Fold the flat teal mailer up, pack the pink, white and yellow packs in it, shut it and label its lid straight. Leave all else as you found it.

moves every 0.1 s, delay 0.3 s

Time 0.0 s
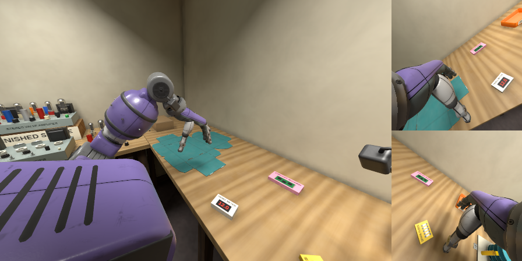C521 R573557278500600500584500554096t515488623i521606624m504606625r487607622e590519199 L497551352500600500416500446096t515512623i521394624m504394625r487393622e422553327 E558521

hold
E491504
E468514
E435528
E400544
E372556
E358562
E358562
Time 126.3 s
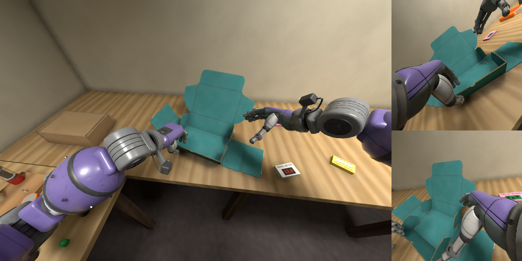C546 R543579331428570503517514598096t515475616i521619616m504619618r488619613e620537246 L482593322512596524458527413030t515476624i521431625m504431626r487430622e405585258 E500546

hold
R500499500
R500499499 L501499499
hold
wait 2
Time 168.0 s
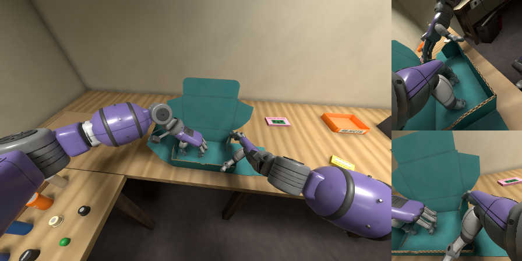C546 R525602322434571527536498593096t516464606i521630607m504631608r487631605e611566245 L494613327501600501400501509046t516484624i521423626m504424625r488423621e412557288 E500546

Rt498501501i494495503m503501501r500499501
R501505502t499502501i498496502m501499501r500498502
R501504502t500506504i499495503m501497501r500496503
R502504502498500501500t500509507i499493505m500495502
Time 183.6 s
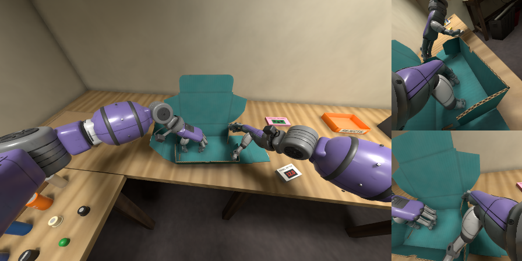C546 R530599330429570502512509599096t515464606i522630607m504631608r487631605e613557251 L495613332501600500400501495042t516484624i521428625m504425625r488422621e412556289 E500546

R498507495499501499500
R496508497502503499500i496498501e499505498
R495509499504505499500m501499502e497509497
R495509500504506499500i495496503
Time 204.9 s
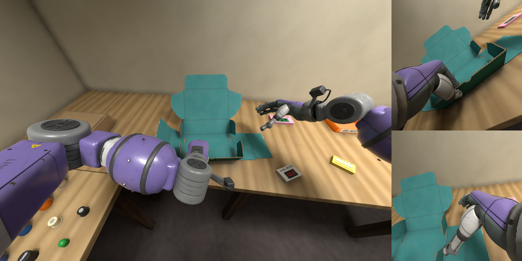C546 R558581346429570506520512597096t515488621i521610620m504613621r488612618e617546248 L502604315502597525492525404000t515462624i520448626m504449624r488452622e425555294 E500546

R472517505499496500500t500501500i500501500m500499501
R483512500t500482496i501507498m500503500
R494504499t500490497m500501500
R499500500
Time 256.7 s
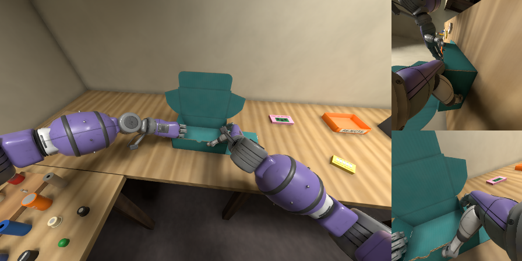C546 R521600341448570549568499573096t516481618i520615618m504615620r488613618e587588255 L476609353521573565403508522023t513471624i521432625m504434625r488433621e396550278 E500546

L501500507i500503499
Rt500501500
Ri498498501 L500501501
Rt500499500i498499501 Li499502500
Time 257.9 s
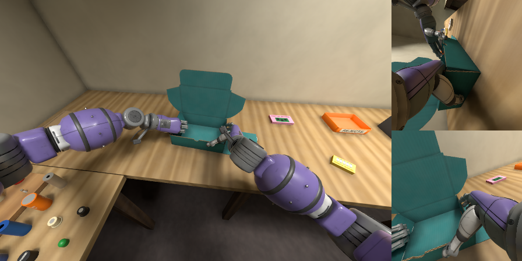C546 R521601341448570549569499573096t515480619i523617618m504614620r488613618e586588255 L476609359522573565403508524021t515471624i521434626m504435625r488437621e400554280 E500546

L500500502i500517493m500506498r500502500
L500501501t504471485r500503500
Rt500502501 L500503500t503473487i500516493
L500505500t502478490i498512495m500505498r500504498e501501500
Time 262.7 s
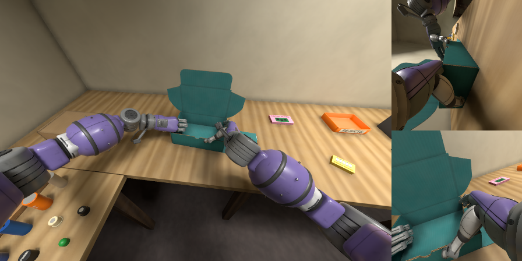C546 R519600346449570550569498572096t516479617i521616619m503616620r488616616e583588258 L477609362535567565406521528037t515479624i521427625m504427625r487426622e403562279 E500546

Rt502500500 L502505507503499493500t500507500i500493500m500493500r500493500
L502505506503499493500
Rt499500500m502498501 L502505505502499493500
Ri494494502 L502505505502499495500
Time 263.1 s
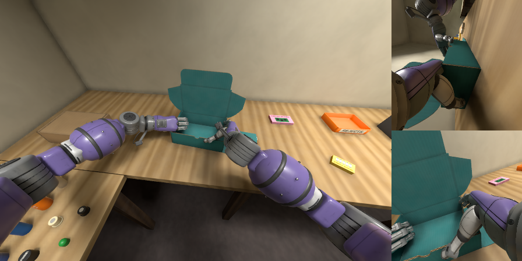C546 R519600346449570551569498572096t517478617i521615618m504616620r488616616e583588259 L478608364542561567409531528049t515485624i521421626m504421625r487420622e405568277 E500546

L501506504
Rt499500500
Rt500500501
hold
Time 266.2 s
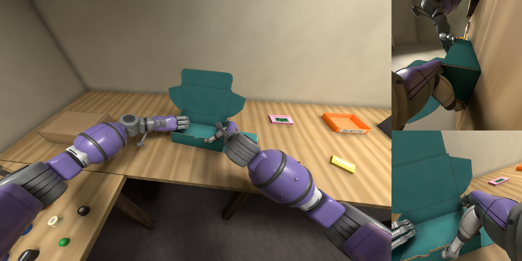C546 R519600346449570551569498572096t516479617i521615619m504615621r488616616e583588259 L478608364545560567411537527055t515488624i521418626m504418625r487418622e407571276 E500546

L497475501493501507500t500496500i500503500m500503500r500503500
L495474501489502510500t501495500i500502500m500501500r500504500
Ri496494502 L495480500486502511500t501483498i500509499m500504499e495462518
L495484501485502511500t500499500i500501500m500501500
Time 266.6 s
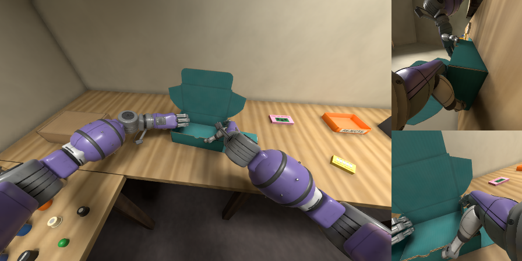C546 R519600345449570551569498572096t516479617i521614619m504615620r488616616e583588258 L478602364543564564410534527054t515488624i521418626m504418625r487418622e404566277 E500546

Ri496495502 L495484502485502511500t500490498i500507499m500505499
Rt501499500 L496487501485503511500t500507501i500498501m500501501
L496487501485503511500t500501501i500502501m500502501r500503500
L495490500485502511500t500502501i500502500m500504500r500505500
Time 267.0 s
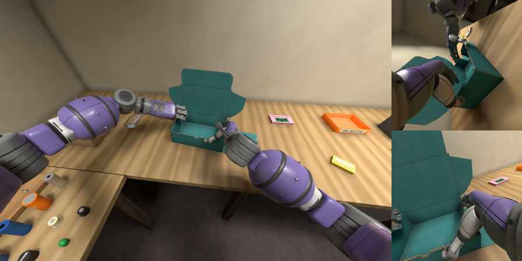C546 R519600346449570551569498572096t516479617i521614619m504615620r488616616e583588258 L476596364534579551406526524042t515479624i521423625m504421625r487421622e403555283 E500546

Rt502500500 L495494499485502511500t500497500m500501500r500505500
L494497498485502512500t501487497i500508498m500503499
L494497498485502512500t500498500i500501500m500501500
Ri495496501 L493498498486502512500t500493499i500504500m500504500
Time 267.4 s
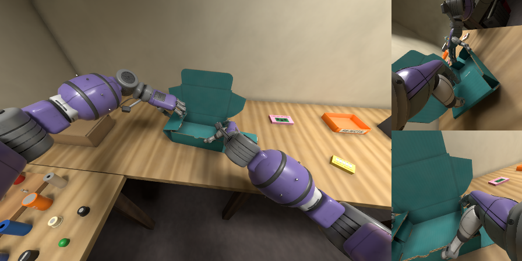C546 R519600346449570551569498572096t516478617i521614619m504615620r488616616e583588258 L473591363523592532404516523039t515480624i521426626m504425625r487425622e408545290 E500546

Ri495497501 L494499499486503511500t499506502i500497501m500501501
L495503499488502509500t499505501
Rt501501500 L498506499492501506500
Rt501501501 L498509500
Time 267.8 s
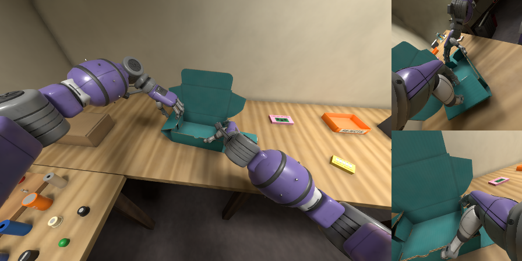C546 R519600346450570551569497572096t517478617i521614619m504615620r488616616e583588258 L470590361507599512403505524028t516472623i521431625m504428625r487427622e418539296 E500546

L499509501
Ri496497501 L500507501
Rt503501500
Rt502501500
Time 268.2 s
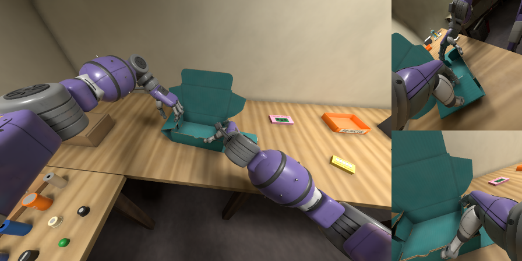C546 R519600346450570551569497572096t517478618i521614619m504615620r488616616e583588258 L469593360501600502403500525035t515478625i521428626m504427626r487427622e427538299 E500546

hold
Rt502501500i495498500 L500501500
R500506500 L499501499 B501501499
R499506499497499501500t500501500 L498501498 B502502496
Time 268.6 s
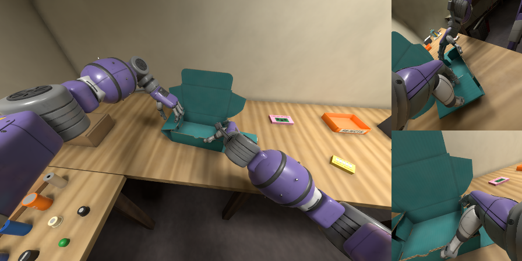C546 R519600345449570551569498572096t518478618i521614619m504615620r488616616e583588258 L469594360501600502403500525035t515478625i521428626m504427626r487427622e427539299 E500546

R497506498 L497501496499499500500 B504504493
R497506497497498501500 L496501493499498500500e484497495 B505505491
R496506496497497502500 L494501491500497500500 B507507489
R495506494497497502500i496497501 L493501490500497500500 B508508486
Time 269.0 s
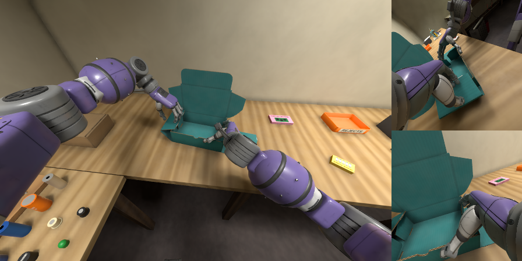C546 R518600345449570550569497573096t518479618i521615619m504615620r488616616e583588258 L468594359501600502403500525036t515478625i521428626m504427626r487427622e426539299 E500546

R494506493497497501500t501500500 L493501489500497500500 B510509484
R494506493497497501500 L492501487500496500500 B510510482
R494506492497496501500i495496502 L492500486500496500500 B511511481
R494506492497496501500t500499501i495496502 L492500485499496500500 B511512480
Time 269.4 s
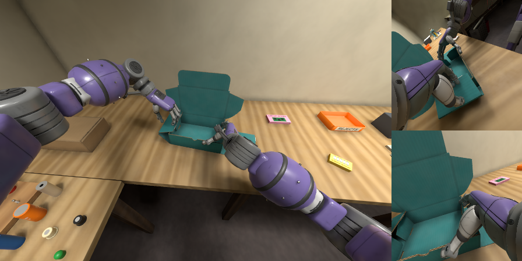C546 R516600343447570548566498575096t518479618i521616618m504615620r488616616e584588258 L466594355500600502402500521036t515478625i521428626m504427626r487427622e418538295 E500546

R493506491497495501500 L492500484499496500500 B512512480
R493506491497495501500 L492501484500496500500 B512512480
R493506491497496501500t501501500 L493501484500496500500 B512511480
R494506491497496501500 L494501485500496499500e482496487 B512511481
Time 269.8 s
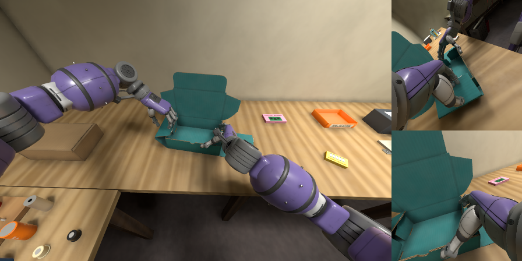C546 R514600340445570546562498578096t518478618i521615619m504615620r488616616e585588257 L463593349500600502401499515036t515478625i521428626m504427626r487427622e409538290 E500546

R495506491497496501500 L494501486500497499500 B511510482
R496506492497497501500 L494500487500497500500 B510510483
R496506493497497501500t502501500i495496501 L495501488499497500500 B509509485
R497506494497497501500 L496500489499497500500 B508508487
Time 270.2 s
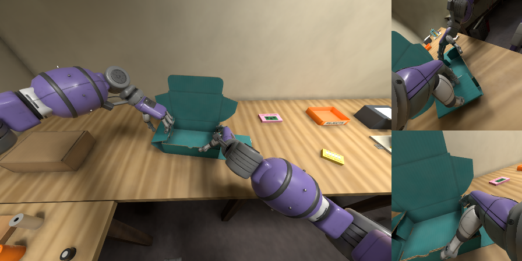C546 R511600336442570542557498582096t518477618i521615619m504615620r488616616e586588255 L460594342500600502400500510036t515478625i521428626m504427626r487427622e400538284 E500546

R497506495 L497501491 B506506489
R498506497497498501500t501502501 L498501494500499500500 B504504492
R499506497i495496501 L499501496500499500500 B503503495
hold
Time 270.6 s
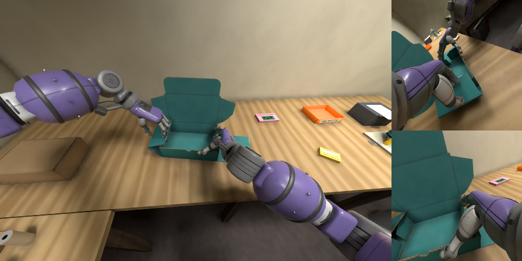C546 R510600333441570540554497584096t519478617i521615619m504615620r488616616e587588254 L458594337500600502400500506036t515478625i521428626m504427626r487427622e395537280 E500546

hold
hold
hold
hold
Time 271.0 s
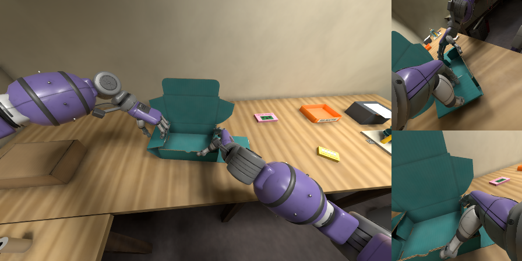C546 R509600332440570539552497585096t519478618i521615619m504615620r488616616e587588253 L457594336500600502400500505036t515478625i521428626m504427626r487427622e393537279 E500546

R500501501500500500500 L500494501500500499500t500501500
R500502501 L499489501500500498500t500507500i500493500m500494500r500494500
R500504500t501502500i496496501 L498489502500500495500t500512500i500488500m500489500r500489500
R500505500 L498495503499500492500t501516500i500484500m500484500r500484500
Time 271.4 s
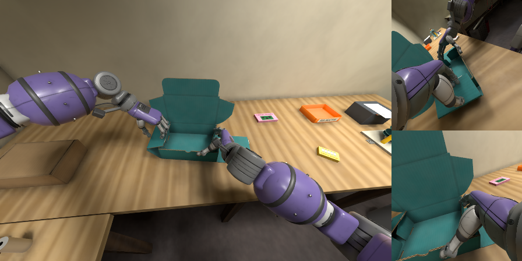C546 R509600332440570539552497585096t519478618i521615619m504615620r488616616e587588253 L457594336500600502400500505036t515478625i521428626m504427626r487427622e393537279 E500546

R500505500i498497500 L497498504499500490500t501517500i500484500m500483500r500483500
Ri498496501 L497498504499500489500t500518500i500484500m500483500r500483500
L496498504499501489500t500517498i500484498m500483499r500483500
Rt500500501 L497498504499501489500m500489499
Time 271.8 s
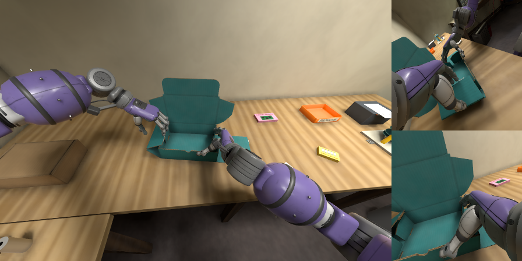C546 R509600332440569540552496585096t520479618i520614618m504615620r488616616e587589253 L457590336510599501401510505070t515495625i521410626m504410626r487410622e392538278 E500546

Ri498496502 L497498504499501488500
L497498504499500488500
Rt500501500 L497498504499500489500
Rt499501500 L497498504499500489500
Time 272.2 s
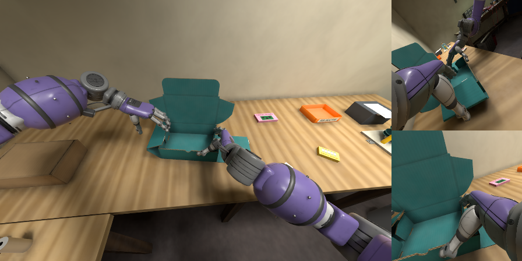C546 R509601332440569540552496585096t520478618i520614618m504615620r488616616e587589253 L456589338524597500403524505096t515511623i521395624m504394625r487393622e391541277 E500546

Rt499501500i498497501 L497499504499501489500
Rt498501500 L497498504499501489500
L497498504499500489500
Ri497498501 L498499504499500489500
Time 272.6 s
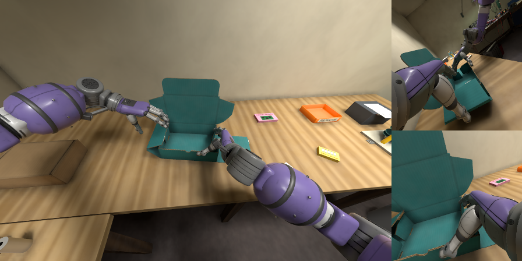C546 R509601332440569540552496585096t520478618i521614619m504615620r488616616e587589253 L455587339541591498409541506096t515512623i521394624m504394625r487393622e392546276 E500546

L498500504499500489500e508516502
L498503504499501489500e510520502
L499513503499500492500e511521502
L501522501e511520501
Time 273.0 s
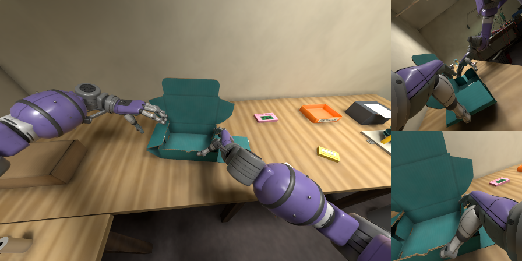C546 R509601332440569540552496585096t519479618i521614619m504615620r488616616e587589253 L455586341555583497417555505096t515512623i521394624m504394625r487393622e394551277 E500546

Ri497498501 L503523500500500499500e510515501
L504520500e507510502
L512511500
L521504499t500498501i500502501m500502500r500503500
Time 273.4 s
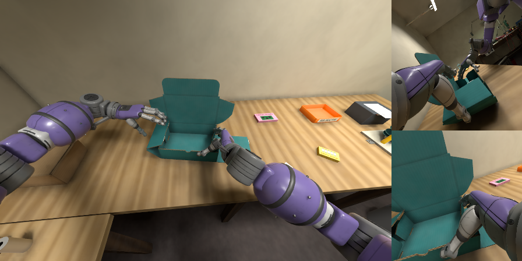C546 R509601332440569540552496585096t518479618i521614619m504615620r488616616e587589253 L455592341561579496421561505096t515512623i521394624m504394625r487393622e398557277 E500546

L524496501
L520492502t500496501i500504501m500503500
Ri497499500 L513492503t500493502i500504501m500501500r500506500
L509495503t500488503i500506502m500502501
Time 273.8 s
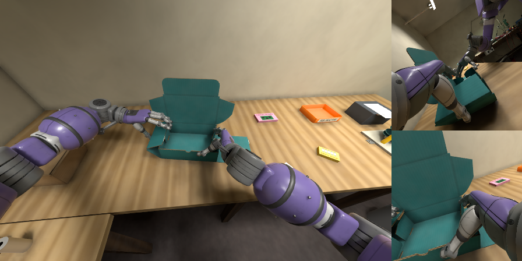C546 R509601332440569540552496585096t518479618i521614619m504615620r488616616e587589253 L462595341561579496421561505096t515512623i521395625m504395625r487396622e400560278 E500546

Ri497498500 L506498503t500478504i500511503m500505501
L506499502t500473503i500514503m500507501
Rt500499500 L505500502t501469500i499516502m500508501
Ri497495502 L504500502t500482499i500507500m500503500
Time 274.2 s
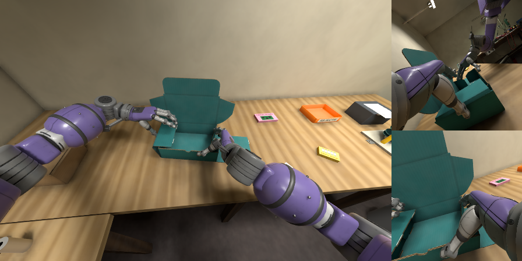C546 R509601332440569540552496585096t518479618i521616619m504615620r488616616e587589253 L466593342561579496421561505089t516503626i521401626m504397626r487401622e401560278 E500546

Ri497493503 L503501501t500495499i500500499r500502500
Lt499507499i500494498m500499499r500504500
Rt501501501i497493503m501500501 Lt499511498i500493498m500498499r500504500
Ri497493503 Lt499511498i500493498r500503500
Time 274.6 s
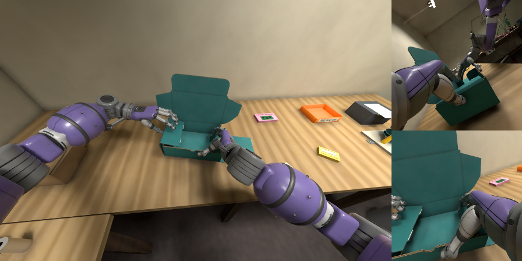C546 R509601332440570540553496585096t518478617i521618617m504616620r488616616e587589253 L467593342561579496421561505054t516480627i521417628m504405626r487401622e402560279 E500546

Ri497493503 Lt499516498i500492499m500500499r500499500
Lt500513498m500501500
Lt500508499
Rt502501500i497494502 L499500500t500502499
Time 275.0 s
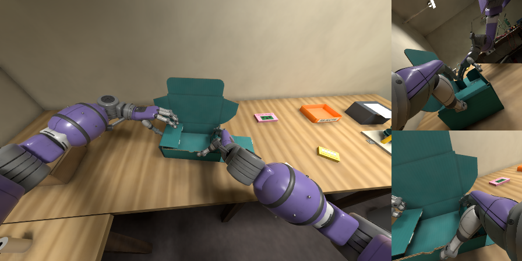C546 R509601332440570540553496585096t518477618i521615619m503614621r488616616e587589253 L467593342561579496421561505072t515493625i521408626m504403625r487406622e402560279 E500546

Rt501501500m502502499 Lt500499500
Rt501502500 Lt500499500
hold
Rt502502501m502502500
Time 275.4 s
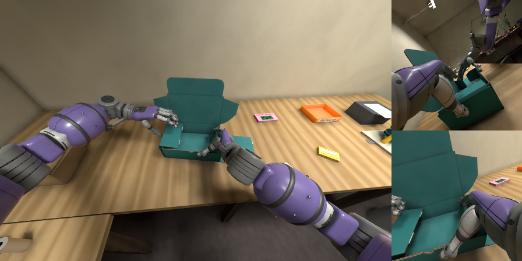C546 R509601332440570540553496585096t518478618i521615619m503614621r488616616e587589253 L467593342561579496421561505084t515503624i521404626m504404625r487404622e402560279 E500546

Rt500502501
L500501500t500498501i500503500m500503500r500502500
L499502500t500492501i500501500m500502500
Rt502501500m502502499 L498503501t500497500i500499499r500501500
Ri497495502 L497503501t500498500i500502500m500503500r500503500
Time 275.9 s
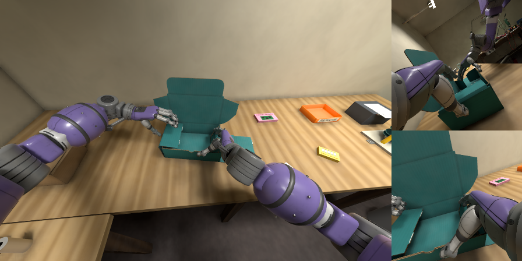C546 R509601332440570540553496585096t518479618i521614619m504615620r488616616e587589253 L467593342561579496421561505083t515502624i521404626m504404625r487404622e402560279 E500546

Rt500501500 L497503501t500498500i500503500m500505500r500504500
L497503501t500497500i500505500m500505500r500504500
L498503501t500496500m500505500r500504500
L498503501t500497500i500504500m500504500r500504500
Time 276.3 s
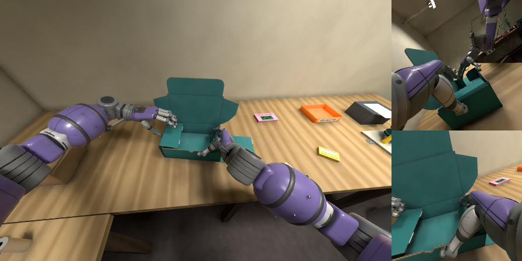C546 R509601332440570540553496585096t519479618i521614619m504616620r488616616e587589253 L466594342561579496421561505074t515497625i521407626m504409625r487408622e403561279 E500546

Ri496496501 L498503501t500497500i500504500m500505500r500504500
Rt500500501 L497503501t500497500i500504500r500505500
Rt500499500m501500500 L497503501t500497500i501504500m500505500r500505500
L498503501t500497500i501504500r500504500
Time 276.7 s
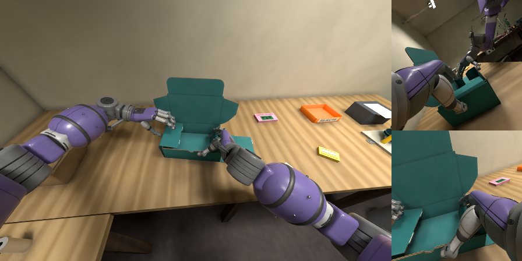C546 R509601332440570540553496585096t518479618i521614619m504616620r488616616e587589253 L465595343561579496421561505066t515493625i521411626m504414625r487412622e403561279 E500546

Rt501501500 L498503501t500497500i500505500m500505500r500505500
Rt502501500m502500501 L498503501t500496500i500505500
Rt500501500 L497503501t500496500i500505500m500505500r500505500
L498503501t500496500i500505500
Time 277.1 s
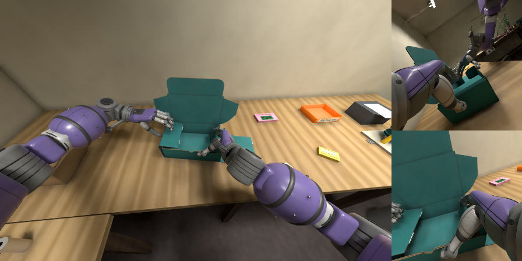C546 R509601332440570540553496585096t518478618i521614619m504616620r488616616e587589253 L464596343561579496421561505057t515490625i521417626m504419625r487418622e403561280 E500546

Ri496497501 L500503501500500504500t500496500i500504500r500503500
L503503502501500511500t500496500m500501500
L506503502501500516500t500498500i500502500m500501500e494484504
L507504501501500518500t501490498i500507499m500504499
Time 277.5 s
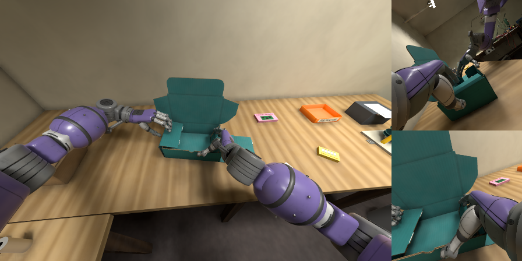C546 R509601332440570540553496585096t518479618i521614619m504616620r488616616e587589253 L463597343561579496421561505046t515485625i521423626m504424625r487423622e404562280 E500546

L507504501501500518500t500499500i500501500m500501500r500501500
Rm501499500 L506504502501500518500t500499500
Ri496497501 L506504502501500518500
Rm501499501 L506506501501500518500
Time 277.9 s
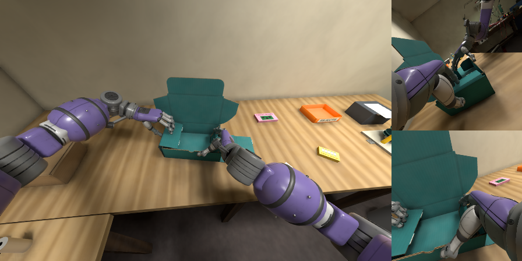C546 R509601332440570540553496585096t518479618i521614619m504616620r488616616e587589253 L465599344542591497410542506036t515478624i521428625m504427625r487425622e402556281 E500546

L505508501501500519500i500501500m500502500r500501500
Rm502498501 L504510501501500519500
L503511501501500519500t500498500i500502500m500500501r500505500
Ri496498501 L501513501500500520500t500493499i500504499m500501501e512486512
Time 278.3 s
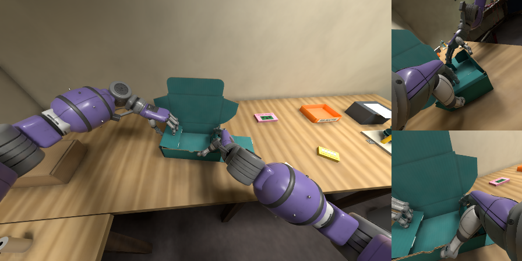C546 R509601332440570540553496585096t518479618i521614619m504616620r488616616e587589253 L467600345519598499402519507039t515480624i521426625m504425625r487425622e403551284 E500546

L500515501500500520500
L498517501500499521500r500502499
Rt499500501 L496518502500499518500
Rt498500500 Lt500494499
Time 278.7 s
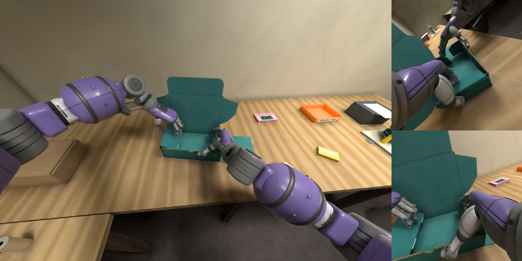C546 R509601332440569540553496585096t518479618i521614619m504616620r488616616e586589253 L468601345494600501400494507035t515476624i522427625m505426624r487430622e406545289 E500546

Rt497500500i496498500m502497501 Lt501492499i499503501m499499502
Lt501490498i499503501
Lt501488498i499505501m499500502
R497503501m502496501 L492516502t501487497i499506500
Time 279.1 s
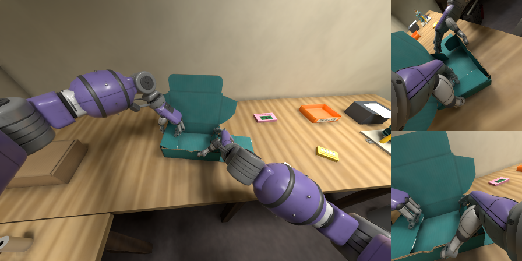C546 R509601333440569540553496585096t517479618i521614619m504616620r488616616e586589253 L469600346480598502402480507036t515479625i522429624m505428623r488431621e410541293 E500546

R496504501499502500500 L494512501500500503500m499501501
R495504502499503500500 L496508501500500502500t501489497i499505500
R495505501498504501500 L499503501500500501500t500490498i499504500m500500501
R497505501498504501500t501500500 L499501501500500497500t501491498
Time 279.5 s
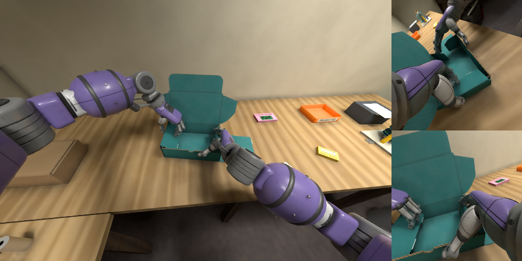C546 R509601333440569540553496585096t515479618i521614619m504616620r488616616e586589253 L469600345480598502402480507035t515479624i522429624m505428623r488431621e411541293 E500546

R497505501 L496502502499501489500m500500501
L495503503498501484500t501491499i500504500
R498505500498501500500t503501501 L495503503498501483500t501493499i500503500
L498504502499500487500t500495499
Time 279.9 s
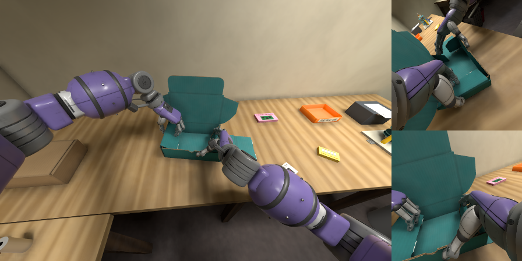C546 R508601333443569544558496582096t514478617i522615619m504615620r488616616e583591253 L469600345489599502401489508035t515478624i521429625m504427624r488431621e409543290 E500546

Ri495498501m501497501 L502503501499500493500t499497500i500501500m500499501
L504501501t499499500i500499500
Ri494497501 L506501501t499500500m500499500r500499500
Rt502502500 L505501500
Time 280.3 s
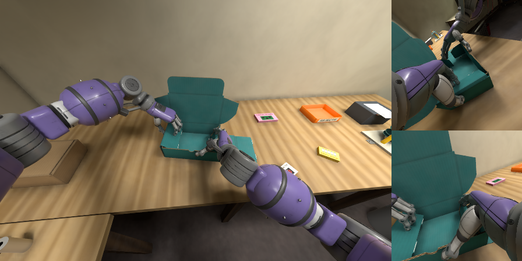C546 R508601333444570544558495581096t515478618i522615619m504615620r488616616e583591253 L469601346506600500400506508032t516476624i521430625m504427625r488431621e407547288 E500546

L505501500t500498500
Rt502502500 Lt500495499e500497501
Rt502501500 Lt501490499i500502500m500501500
Rt502501500 Lt501487498i500504500m500502500
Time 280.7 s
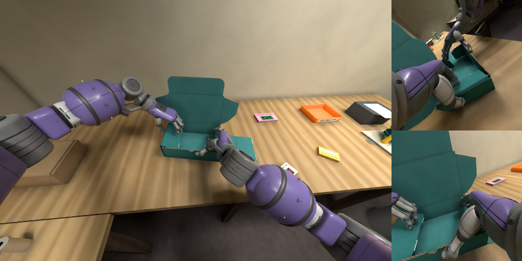C546 R508601333444570544558495581096t516478618i522615619m504615620r488616616e582591253 L470601346506600499401506508038t515481624i521429625m504426625r487430621e407548288 E500546

Lt501485497i500505499
Ri494496501 Lt501488498i500504499
Lt500492499i500501500
Rt501500500i494495501 Lt500495499i500499500m500499500
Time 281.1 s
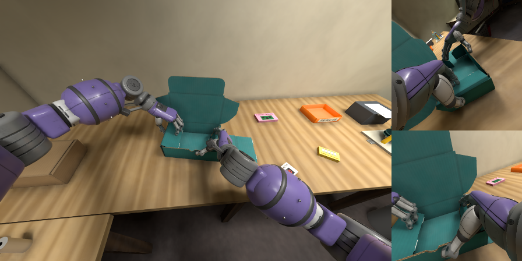C546 R508601333444570544558495581096t517480618i522616619m504615620r488616616e582591253 L470600346506600500401506508035t515480624i521431625m504428625r487430621e407547289 E500546

L501499499500501496500t500497500
Rt501499500i493494501 L499497499499502489500t500499500i500501500m500501500
L497496499498502484500t501500500i500499500m500499500r500499500
Rt502499500i493494502 L498495500498501482500t501500500m500498500r500498500
